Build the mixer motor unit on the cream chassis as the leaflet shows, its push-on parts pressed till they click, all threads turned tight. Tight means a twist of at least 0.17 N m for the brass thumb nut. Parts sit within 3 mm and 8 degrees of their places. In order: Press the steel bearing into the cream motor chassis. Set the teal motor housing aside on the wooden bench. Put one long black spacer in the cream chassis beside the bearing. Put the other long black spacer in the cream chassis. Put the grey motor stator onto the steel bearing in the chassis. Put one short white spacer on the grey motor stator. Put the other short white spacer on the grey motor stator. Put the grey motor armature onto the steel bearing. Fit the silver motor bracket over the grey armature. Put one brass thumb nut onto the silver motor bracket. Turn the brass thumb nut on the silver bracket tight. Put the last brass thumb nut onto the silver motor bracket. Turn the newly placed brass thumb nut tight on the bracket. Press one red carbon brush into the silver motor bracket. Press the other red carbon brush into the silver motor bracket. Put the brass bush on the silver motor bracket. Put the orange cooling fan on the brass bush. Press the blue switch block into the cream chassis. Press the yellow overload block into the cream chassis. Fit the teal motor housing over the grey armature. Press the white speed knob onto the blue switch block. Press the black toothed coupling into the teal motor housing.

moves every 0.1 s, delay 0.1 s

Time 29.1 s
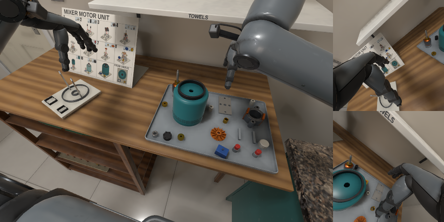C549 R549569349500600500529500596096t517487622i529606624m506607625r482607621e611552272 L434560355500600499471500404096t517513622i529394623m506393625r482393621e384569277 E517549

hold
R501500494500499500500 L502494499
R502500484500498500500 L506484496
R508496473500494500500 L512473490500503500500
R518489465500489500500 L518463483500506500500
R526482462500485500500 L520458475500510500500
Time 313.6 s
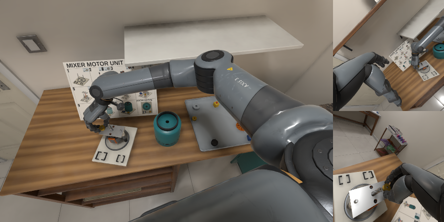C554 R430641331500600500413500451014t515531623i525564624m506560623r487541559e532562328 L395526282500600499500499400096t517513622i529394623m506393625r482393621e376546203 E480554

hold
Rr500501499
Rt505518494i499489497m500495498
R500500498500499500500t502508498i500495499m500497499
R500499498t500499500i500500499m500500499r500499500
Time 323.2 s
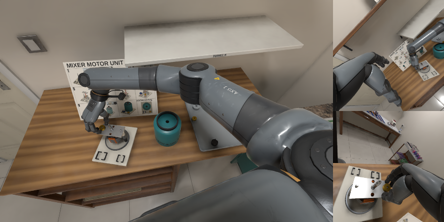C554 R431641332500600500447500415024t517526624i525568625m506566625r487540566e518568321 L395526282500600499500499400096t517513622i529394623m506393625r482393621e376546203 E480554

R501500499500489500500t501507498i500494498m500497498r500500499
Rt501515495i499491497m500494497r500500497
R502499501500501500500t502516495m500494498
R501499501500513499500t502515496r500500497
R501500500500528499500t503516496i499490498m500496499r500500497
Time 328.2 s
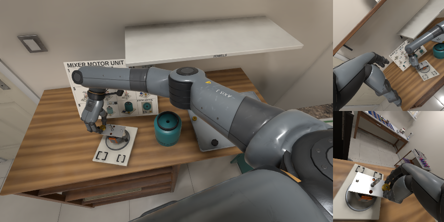C554 R431641332500600501450501414014t515531623i525565625m506559623r487541558e518570320 L396527283500600500500500400096t517513622i529394623m506393625r482393621e377546203 E480554

R501501499500534501500t501505498i500497499m500498499e538495515
R501501498500530500500t500499500i500501500m500500499r500500501
R501500498500519500500t500499500i500501500m500501500
R500499499t501499500i500502500m500501500
Rt501499500i500503500m500502500
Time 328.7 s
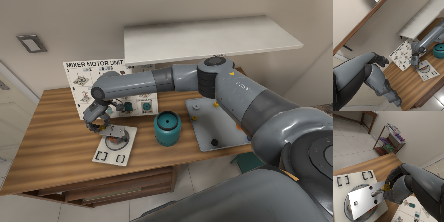C554 R431641332500600500412500453018t514529623i525566625m506561623r487541558e534567327 L396526282500600500500500400096t517513622i529394623m506393625r482393621e377546203 E480554

R500499500500497500500t502495500i501506500m500507500r500499501
R501499500500480500500t502491500i501507500m500513500r500499504
R500500500500463500500t502502500i500497500m500500501r500499508
R499500500500458500500i500496500m500497501
R498500501500460500500t501506500i499490500m500496500
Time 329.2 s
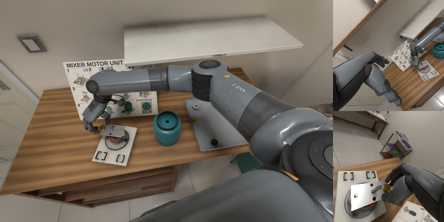C554 R430641332500600500427500431032t516522623i526572625m506570624r487540562e527570325 L395526282499600500500500400096t517513622i529394623m506393625r482393621e376546203 E480554

R499500501500465500500t500504500i500495500m500496500r500500502
R500500499500478500500t500503500i500501500
Ri500501499
Ri500496499m500499499
R502500501500503499500t501511497i499491498m500496498r500500497
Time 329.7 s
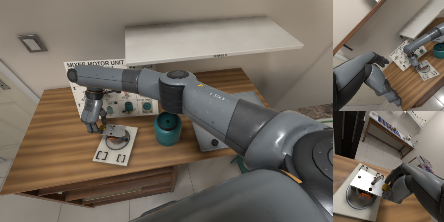C554 R431641332499600500469500405020t517528623i525567625m506563625r487540567e509569315 L396526283500600500500500400096t517513622i529394623m506393625r482393621e377546203 E480554

R501501501500516499500e523500515
R500501500500530500500t502513496i499491498m500495498r500500497
R501500500500538500500t502509498i499493499m500497499
R502501500500543501500t501502500i500498500m500501500r500500501
R501501500500542501500t500499501i500501500m500502501r500500502e543491516
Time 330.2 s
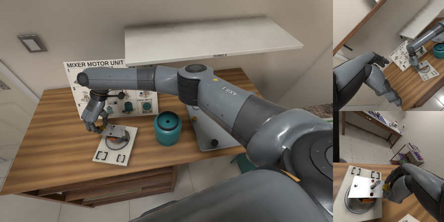C554 R431641332501600500436501423016t516530623i525565625m506560623r487540564e523569323 L395526282500600500500500400096t517513622i529394623m506393625r482393621e377546203 E480554

R500499499499526501500t500498500i500502499m500503500
Rt501498500i500502500m500503500
R499499499500502500500t501498500i500503500m500503500
R500499500501496500500t501494499i501506500m500508500
R501500501501478500500t501493500m500507501r500500501
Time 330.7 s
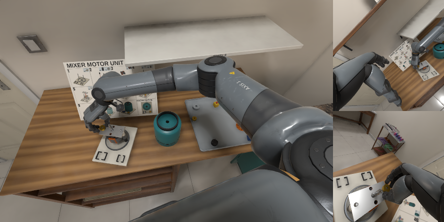C554 R431641331500600499411500453023t516527624i525568625m506565624r487540566e534567327 L396527282500600500500500400096t517513622i529394623m506393625r482393621e377546203 E480554

R501500501500462500500t501504500i500495500m500497501
R499500499499458500500t501505501i499495500m500496501
R498500500500461500500t500506500m500495500
R499501500500466500500t500505500i500499500m500496500
R500500499500480499500t500503499i500497499m500498499
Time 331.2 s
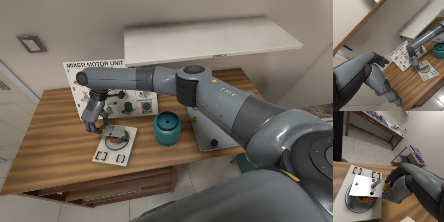C554 R431641332499600500452500412022t517528624i525567625m506566625r487540566e516570320 L396526282500600499500499400096t517513622i529394623m506393625r482393621e377546203 E480554

R501500499500493499500t501510497i499494498m500495498r500500498
Rt502518494i499490497m500493496r500500497
R501499500500503500500t502518494m500493497
R500499500501517500500t502518494i499490497r500500497e529501519
R501500500501531500500t503519493i499489497m500493497r500500497
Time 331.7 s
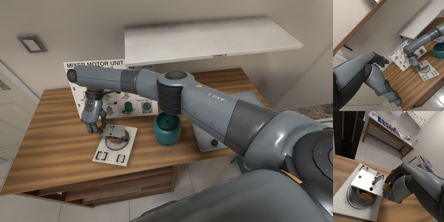C554 R430641332500600499467499406015t516531623i525566624m506561623r487540564e508569314 L396526282500600499500499400096t517513622i529394623m506393625r482393621e377546203 E480554

R502500499500539500500m500495498
R501500499500544501500t504520494i499487497m500494498r500500497e548495522
R500500499500541501500
R500499498499524501500
Rt505520493r500501498
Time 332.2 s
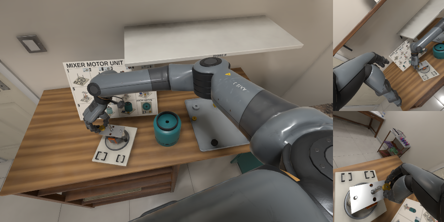C554 R430641332500600500415500447014t515532623i525565625m506560623r487540560e532567327 L395526282500600499500499400096t517513622i529394623m506393625r482393621e376546203 E480554

R499500499500501500500
hold
Rt506519494i499490497r500501499
Rt504512496i499493498m500496498
R499500499500499500500t501503500i500498500m500499500
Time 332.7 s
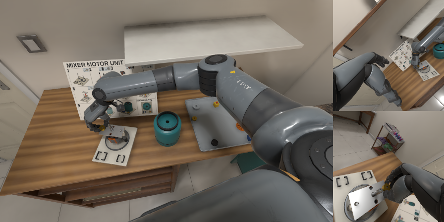C554 R431641332500600500411500454014t515531623i525565625m506560623r487541558e534566327 L395526282500600499500499400096t517513622i529394623m506393625r482393621e376546203 E480554

R499499499500498500500t500499500i500501500m500501500r500499501
R500498499500498500500t500499500i500502500m500502500
R500499499500495500500t500499500i500502500m500503500
R500499500500486499500t500499500i500503500m500503500
R500499500500477499500t501494500i501507500m500508501r500500502
